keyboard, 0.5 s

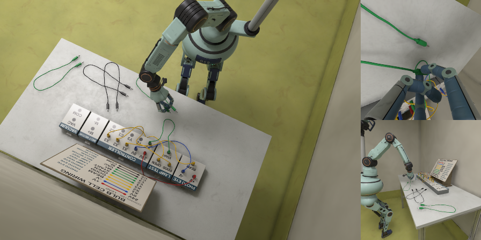R 91 1461 525, 39 83 -39, 56 -55 -61, 17, tips 0 28 100, 11 2 142, -11 3 142. Base. Camera 1531, 11 95 30, 99 -11 0

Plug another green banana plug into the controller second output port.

> a8 r14 s7 i3 e19 l8 x15
